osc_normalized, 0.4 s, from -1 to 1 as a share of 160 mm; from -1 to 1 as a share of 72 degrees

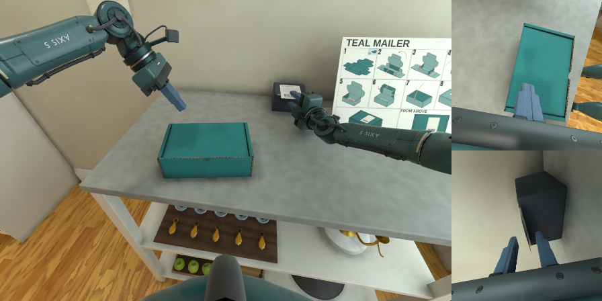R 753 -239 76, 97 22 -5, -5 -1 -100, 30. L 569 116 154, 1 -51 -86, -100 -2 0, 0. Base. Head 0 42. Camera 113 0 407, 74 0 -67, 0 -100 0

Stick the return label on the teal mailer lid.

[0.013, -0.007, 0.001, 0.000, 0.000, 0.000, 0.45, 0.000, 0.000, 0.000, 0.000, 0.000, 0.000, 1.00, 0.000, 0.000, 0.000, 0.000, 0.000]
